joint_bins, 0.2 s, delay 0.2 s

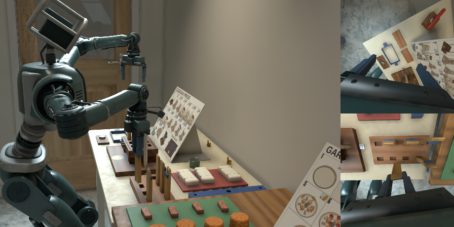R joints 113 88 -104 132 -84 96 33, 310 -345 175, 1 0 -100, 20 -98 0, 27. L joints 140 61 -126 92 -68 99 -104, 440 383 306, 0 0 -100, 77 -63 0, 110. Torso joints 306. Base. Camera 39 -1617 658, 28 92 -26, 96 -28 3

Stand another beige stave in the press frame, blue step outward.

130 97 142 132 148 122 121 45 128 128 128 128 128 128 128 255 128 128 128 128
